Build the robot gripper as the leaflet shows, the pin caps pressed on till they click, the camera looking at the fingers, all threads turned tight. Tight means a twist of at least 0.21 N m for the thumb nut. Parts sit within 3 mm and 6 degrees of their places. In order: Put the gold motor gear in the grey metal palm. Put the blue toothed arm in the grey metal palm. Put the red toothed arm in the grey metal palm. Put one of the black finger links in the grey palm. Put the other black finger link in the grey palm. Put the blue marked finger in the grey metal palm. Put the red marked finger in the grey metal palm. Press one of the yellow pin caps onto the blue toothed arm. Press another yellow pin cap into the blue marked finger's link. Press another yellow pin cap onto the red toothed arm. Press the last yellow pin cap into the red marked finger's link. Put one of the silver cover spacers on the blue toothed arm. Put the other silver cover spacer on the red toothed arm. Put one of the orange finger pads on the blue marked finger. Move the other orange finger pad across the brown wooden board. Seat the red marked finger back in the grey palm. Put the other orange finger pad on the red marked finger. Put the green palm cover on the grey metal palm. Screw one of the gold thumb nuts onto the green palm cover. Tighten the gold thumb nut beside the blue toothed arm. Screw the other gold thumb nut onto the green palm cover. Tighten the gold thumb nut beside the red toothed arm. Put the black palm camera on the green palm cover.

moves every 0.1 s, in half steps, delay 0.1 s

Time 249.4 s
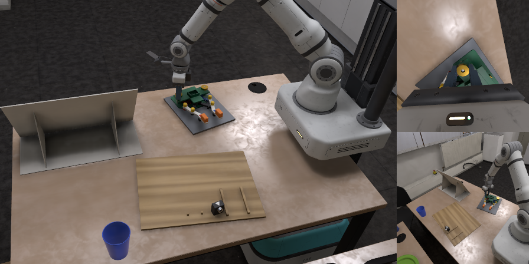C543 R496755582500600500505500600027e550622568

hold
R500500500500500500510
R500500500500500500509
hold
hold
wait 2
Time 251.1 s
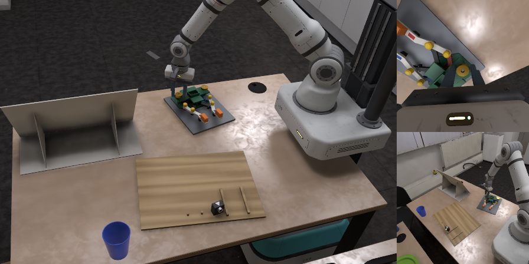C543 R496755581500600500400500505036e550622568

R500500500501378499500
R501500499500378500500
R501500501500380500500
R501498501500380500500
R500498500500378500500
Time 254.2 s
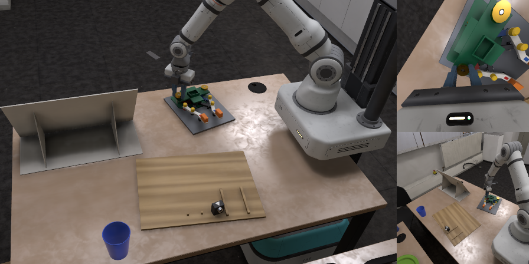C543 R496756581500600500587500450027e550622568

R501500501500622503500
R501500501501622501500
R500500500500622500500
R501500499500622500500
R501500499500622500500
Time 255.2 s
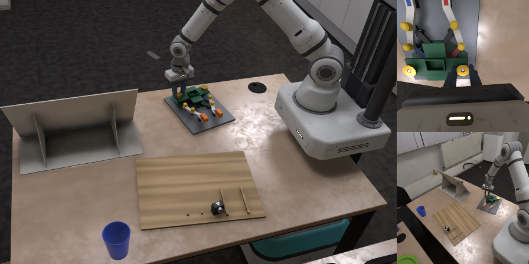C543 R496756582500600501413500451027e550622568

R501500499500622503500
R500500497500622503500
R500500497500622503500
R499500499499622501500
R499500499499622501500
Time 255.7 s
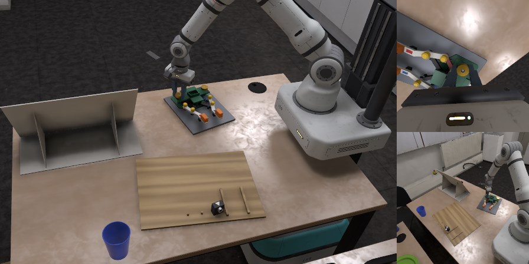C543 R496756582500600501415500552027e550622568

R499500499500622503500
R499500499500622503500
R499500499500596503500
R499500499500552500500
hold
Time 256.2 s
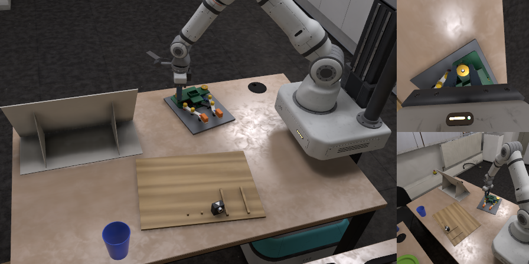C543 R496756582500600500498500600027e550622568

hold
hold
R500500500500500500510
R500500500500500500509
hold
hold
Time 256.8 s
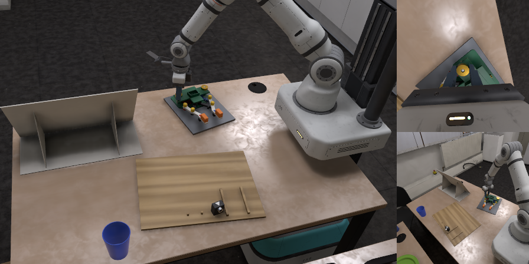C543 R496756582500600500506500600033e550622568

R500500500500474500500
R500498500500428500500
R500498500500392500500
R500498500500380500500
R500500500500380500500
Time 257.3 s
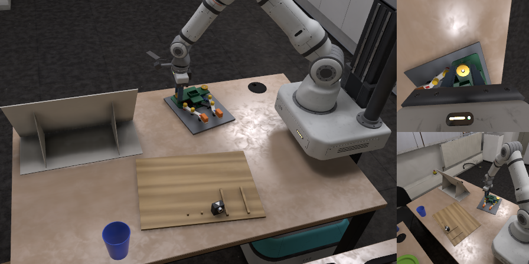C543 R496756582500600500465500594036e550622568

R500500500500378500500
R500500500500378500500
R500500500500378500500
R500500500500378500500
R500500500500378500500
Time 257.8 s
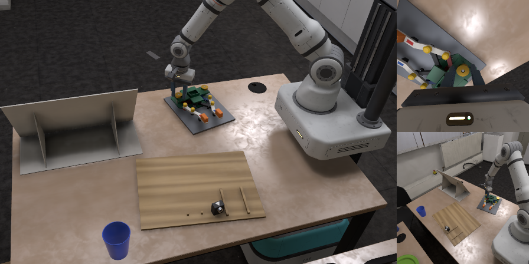C543 R496756581500600500401500516036e550622568

R500500500501378499500
R500500500501378499500
R500500500500378500500
R501498501500378500500
R501498501500378500500
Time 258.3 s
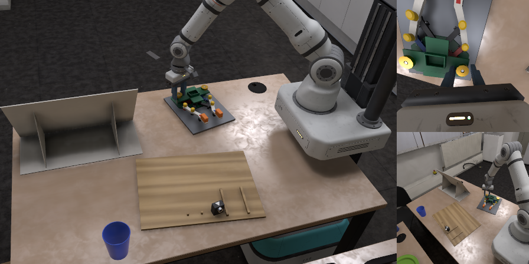C543 R496756581500600500438500422036e550623568

R500498500501378499500
R500500500501380499500
R500500500500378500500
R500500500500378500500
R500500500500378500500
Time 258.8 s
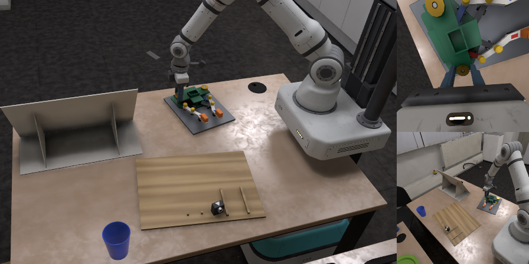C543 R496756582500600501537501407036e550622568

R500500500500378500500
R500500500500378500500
R500500500501378499500
R500500500501378499500
R501500499500378500500
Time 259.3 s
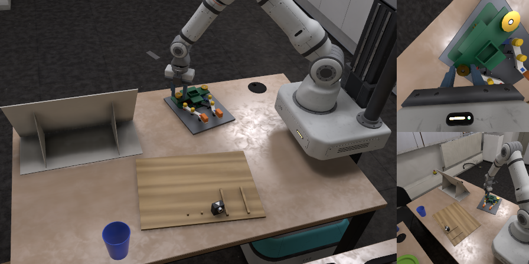C543 R496756582500600500599500487036e550623568

R500498500500380500500
R500498500500404500464
R500500500500448500500
hold
hold
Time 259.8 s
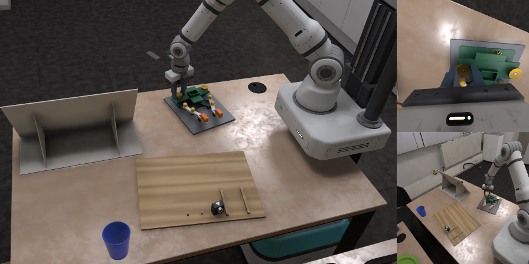C543 R496756581500600501575500567035e550622568

R500498500
hold
R500498500500526500500
R500500500500570500500
R500500500500606500500
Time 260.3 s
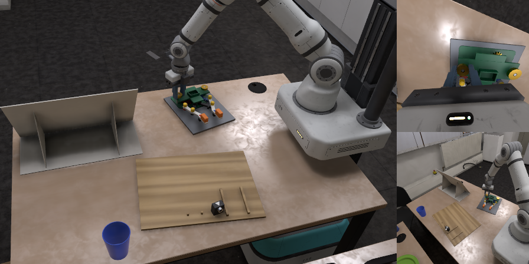C543 R496756582500600500578500563027e550623568

R500500500500620500500
R500500500501622501500
R500500500501622501500
R500500500499622501500
R500500500499622501500
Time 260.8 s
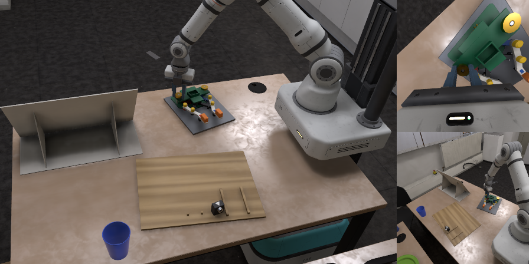C543 R496756582500600501595500470027e549623568

R500500500500622503500
R500500500501622501500
R500500500500622500500
R500500500500622500500
R500500500501622501500
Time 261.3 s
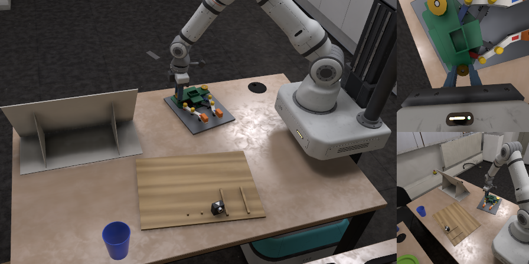C543 R496756582500600500520500402027e549623568

R500500500501622501500
R500500500500622500500
R500500500499622501500
R500500500500622503500
R500500500501622501500
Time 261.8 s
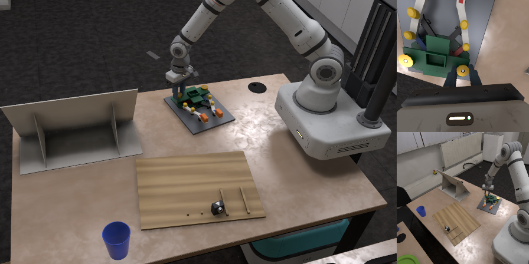C543 R496756582500600500425500434027e549623568

R500500500499622501500
R500500500499622501500
R500500500499622501500
R500500500500622503500
R500500500500622503500
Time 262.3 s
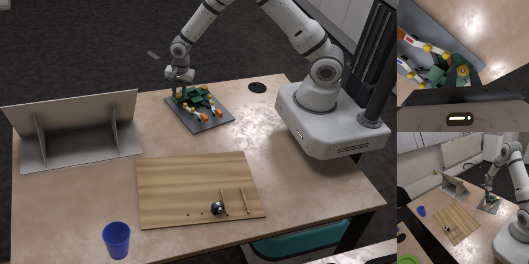C543 R496756582500600500406500533027e549623568

R500500500500622503500
R500500500501622501500
R500500500501622501500
R500500500501596501500
R500500500501552501500
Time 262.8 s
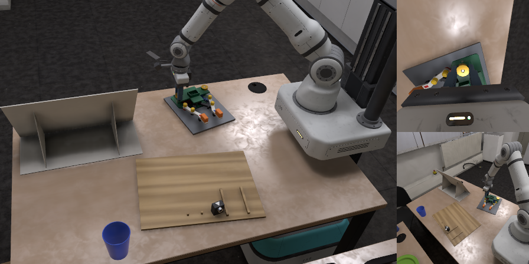C543 R496756582500600500483500599027e549623568

hold
hold
hold
R500500500500500500510
R500500500500500500509
hold
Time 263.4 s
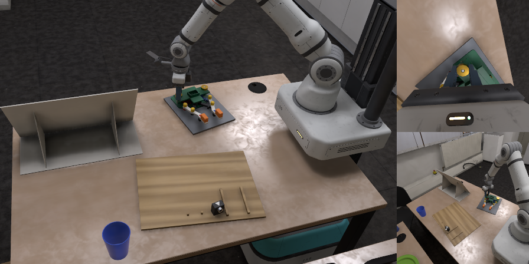C543 R496756582500600500506500600027e549623568

hold
R500498500501474501500
R500498500501428501500
R500498500500392500500
R500500500500378500500
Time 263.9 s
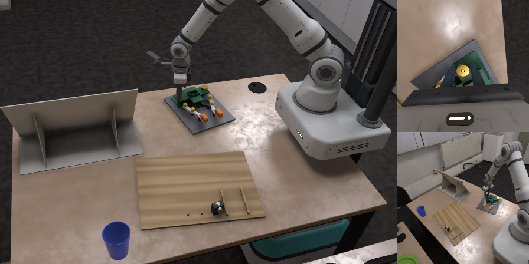C543 R496756582499600501485499599036e550622568

R500500500500376500500
R500500500501376499500
R500500500501378499500
R500500500500378500500
R500500500500376500500
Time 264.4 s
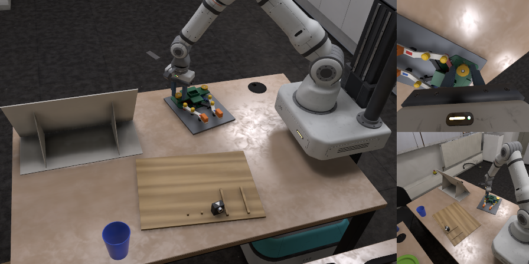C543 R496756581500600501406499535036e549623568

R500498500500376500500
R500500500501376499500
R500500500501376499500
R500500500501376499500
R500498500500378500500
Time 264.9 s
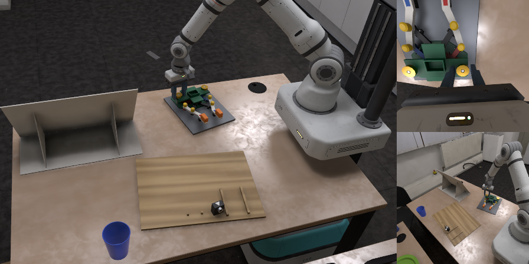C543 R496756581499600501425500434036e550623568

R501498501500378500500
R501500501501376499500
R500500500501376499500
R499500499501376499500
R500500500500378500500
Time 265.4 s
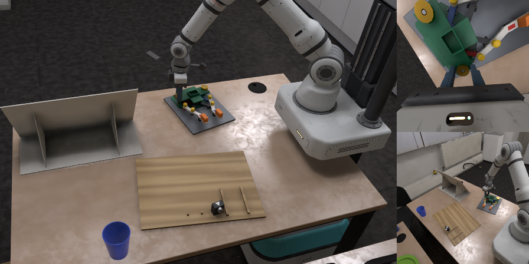C543 R496756582500600501522501402036e550623568

R500500500500376500500
R501500501500376500500
R500498500501376499500
R500498500501402499464
R500500500500448500500
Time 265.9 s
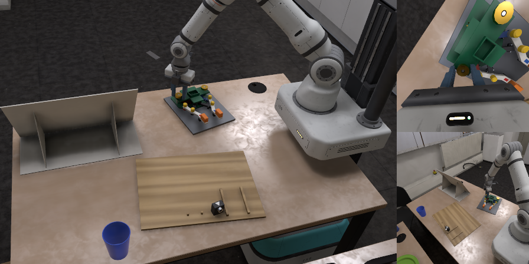C543 R496756582500600500596501472036e550623568

hold
hold
hold
hold
R500500500500526500500
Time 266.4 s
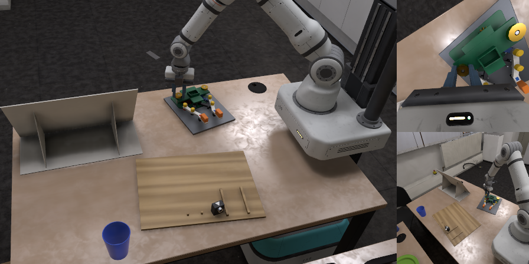C543 R496756582500600500600500495027e549623568

R500500500500574500500
R500500500500612500500
R500500500500626500500
R500500500500628500500
R500500500500628500500
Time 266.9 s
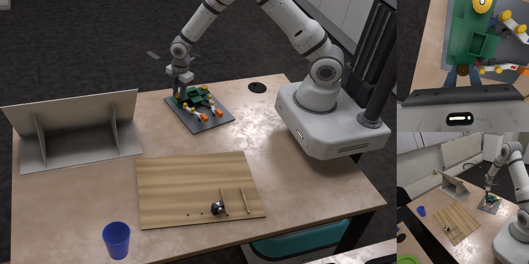C543 R496756582500600501569500427027e549623568

R500500500499628501500
R500500500499628501500
R500500500500628500500
R500500500500628500500
R500500500500628500500
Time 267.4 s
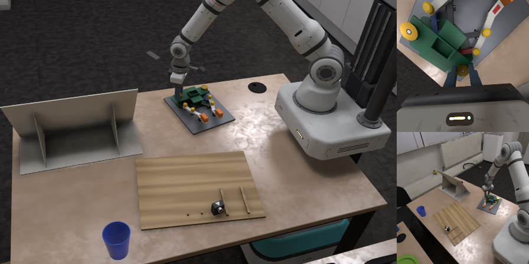C543 R496756582500600500466500406027e549623568

R500500500501628501500
R500500500500628503500
R500500500500630503500
R500500500499630501500
R500500500499628501500
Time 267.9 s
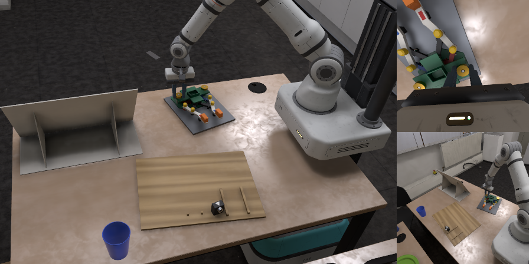C543 R496756582500600501401500490027e549623568

R500500500499602501500
R500500500500556503500
hold
hold
hold
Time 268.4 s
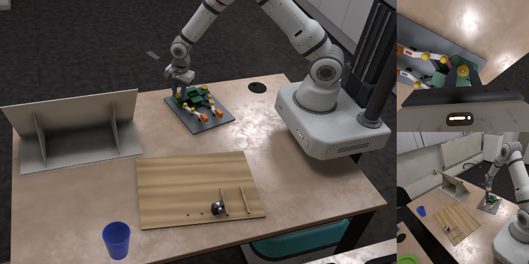C543 R496756581499600500410499544027e549623568

R500500500500504500510
R500500500500502500509
hold
hold
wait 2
R500490500500502500514
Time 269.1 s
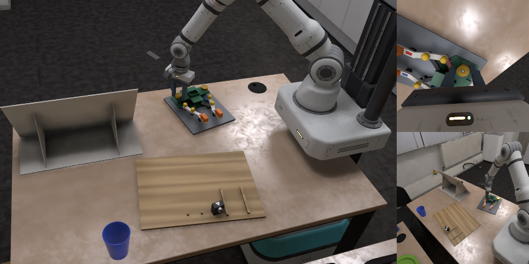C543 R496756581499600500411499545036e549623568

R501472499
R505462482500498500500
R514466453500494500500
R521478419500488500500
R528488394500484500500
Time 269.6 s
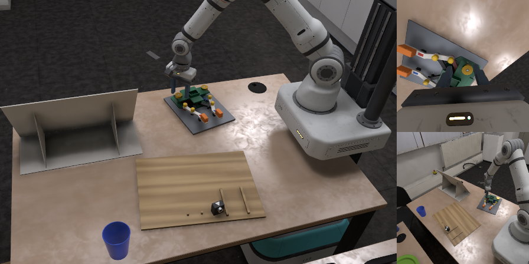C543 R498750576499600500410499543050e553618565

R533496379500480500500
R534498373500476500500
R534500373499474499500
R532500374499472499500
R535500374499472499500
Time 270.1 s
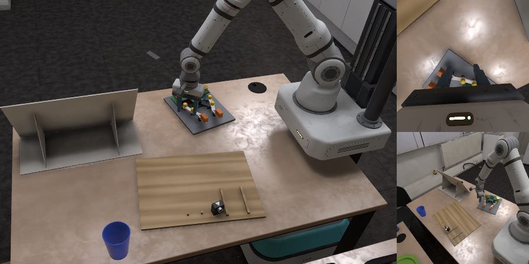C543 R506749545499600501403499525050e556613549

R534500373500472500500
R534498373500474500500
R532500374499472499500
R534500373497472500500
R534500373497472500500
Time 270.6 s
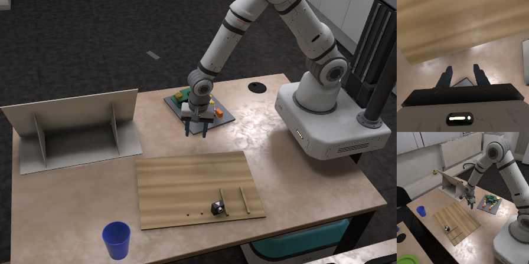C543 R515749513500600501400500501050e560611530

R534500373499474499500
R532500374499474499500
R531500373499472499500
R532500371499472501500
R534500373500472500500
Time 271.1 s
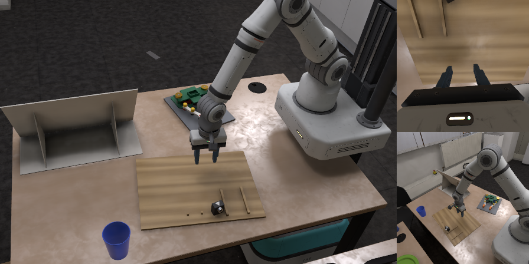C543 R523749481500600501403500477050e566614513

R534500373499474499500
R530502378499476499500
R529510388497480500500
R523518412497484500500
R514526444499490499500
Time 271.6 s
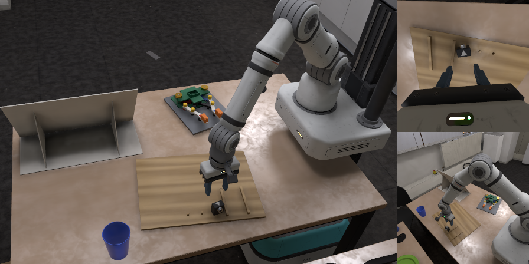C543 R531750451500600500409500458050e571620496

R507524475500494500500
hold
R501502499
hold
hold
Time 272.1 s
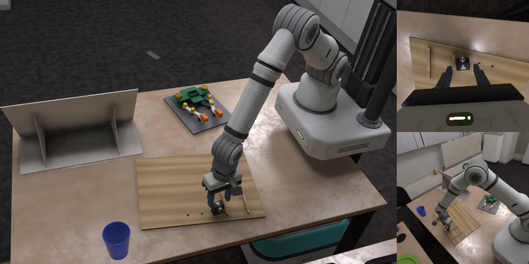C543 R533754446500600500411500454050e572624491

R499512501
R499524501499500499500
R499532501
R500530500
R500522500
R500514500
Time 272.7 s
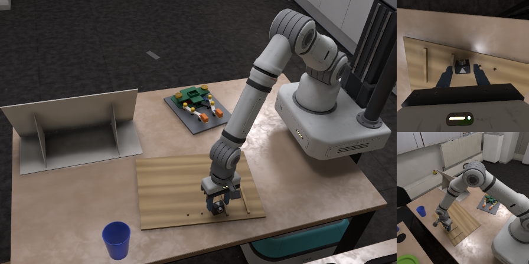C543 R532759446500600500411500454050e569627489

R499506499
hold
hold
R500500500500498500460
R501500501500498500460
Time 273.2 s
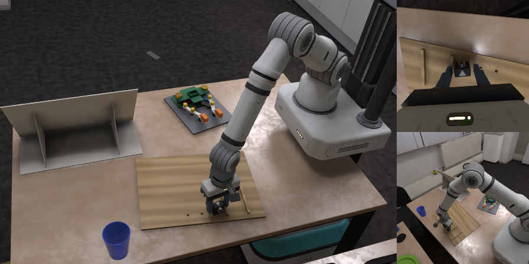C543 R532761446500600500411500454050e569629488

R501500501500500500460
R500498500500500500460
R500498500500500500461
hold
hold
hold
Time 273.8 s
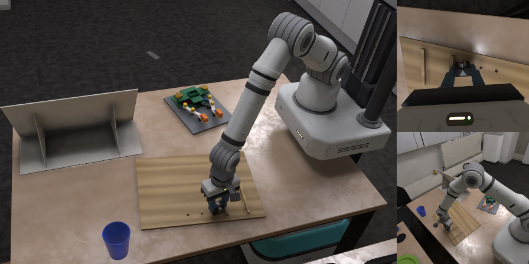C543 R532761446500600500411500454035e569629488

R500480500
R500456503
R498428515
R497416535
R489428566
R485454597
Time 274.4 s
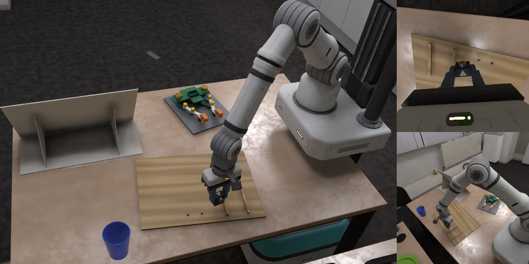C543 R532749449500600499411500453035e572620494

R482482621500498500500
R482494632
R480498636
R480498636503498500500
R480500636
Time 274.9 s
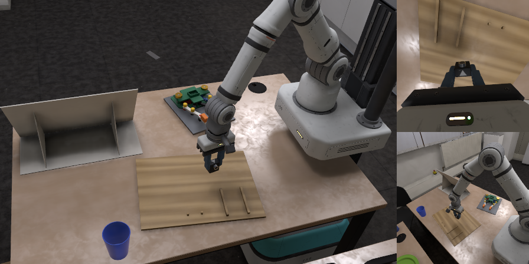C543 R527743478500600499412500453035e571610511

R481500638
R481500638
R481500638501498501500
R480500636
R479500638
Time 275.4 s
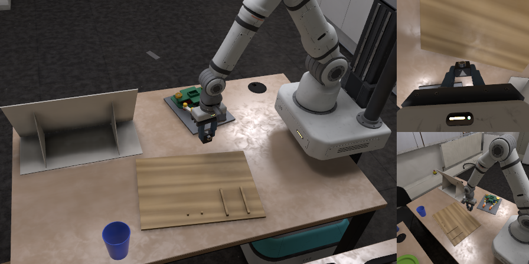C543 R523743513500600499413500452035e568606530

R479500638501498499500
R479500638
R479500638
R479500638501498501500
R479500638
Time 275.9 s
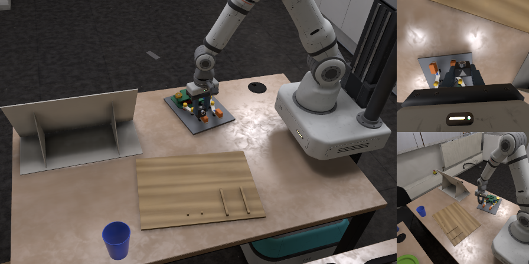C543 R517743547500600499413500450035e565606548

R479500638503498500500
R479502632
R480506618
R484514587
R492520553
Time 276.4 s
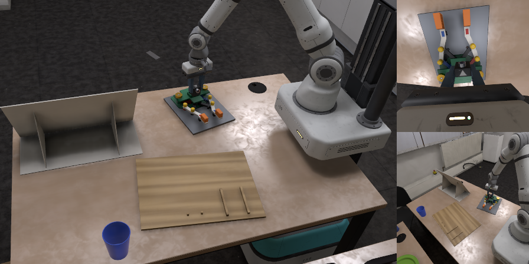C543 R512744580500600500414500449035e563609566

R496514525
hold
hold
R499500499500498500500
hold
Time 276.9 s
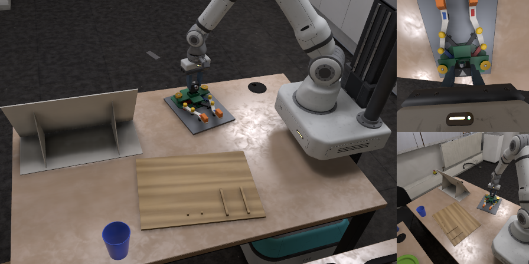C543 R511746587500600500414500449035e561612570

hold
hold
R501502499
R501504499
R501508499
R500508500
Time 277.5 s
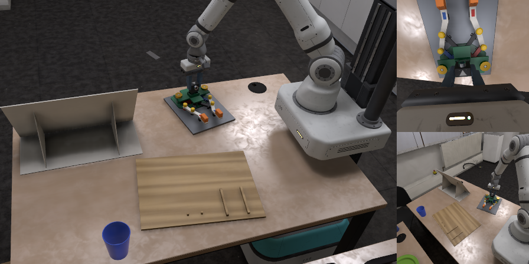C543 R511747587500600500414500448035e561612570

R500510500
R500510500
R500514500
R500518500
R500516500
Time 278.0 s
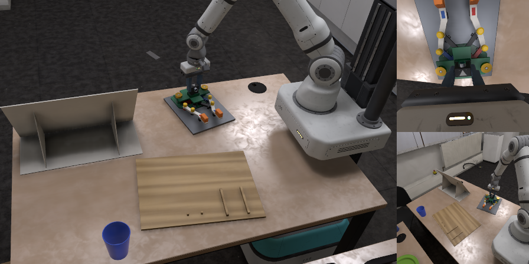C543 R511750587500600500414500448035e559614571

R500510500
hold
hold
hold
R500500500500500500510
R500500500500500500508
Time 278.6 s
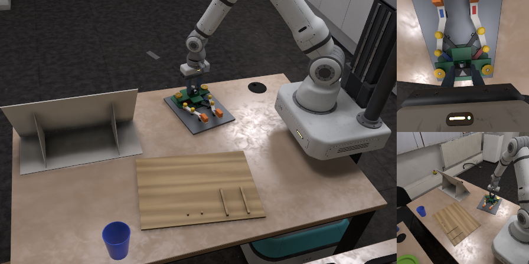C543 R511752587500600500414500448035e558615571

hold
hold
R503494500
R503482500
R500466500
